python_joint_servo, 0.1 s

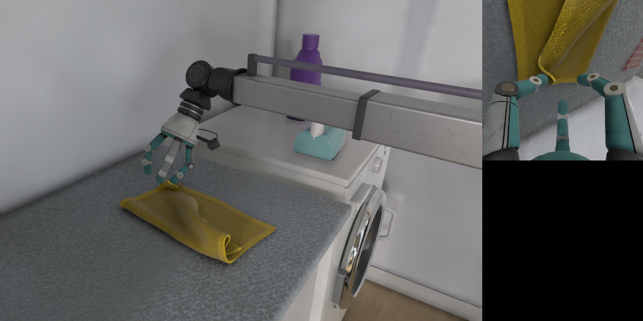R joints 3 256 257 34 -86 -72, 1025 72 882, 10 57 -82, 35 75 56, 53, tips 0 -35 147, 30 17 147, -30 17 147. Torso joints 602. Camera 469 631 1303, 47 -77 -44, -85 -53 3
arm.servo_j([0.049, 0.256, 0.257, 0.590, -1.502, -1.257])
arm.gripper.move(0.053)
arm.move_thumb(0.000, -0.035, 0.147)
arm.move_index(0.030, 0.017, 0.147)
arm.move_middle(-0.030, 0.017, 0.147)
torso.move(0.602)

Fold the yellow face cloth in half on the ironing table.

arm.servo_j([0.070, 0.239, 0.240, 0.718, -1.500, -1.331])
arm.gripper.move(0.052)
arm.move_thumb(0.000, -0.034, 0.147)
arm.move_index(0.029, 0.017, 0.147)
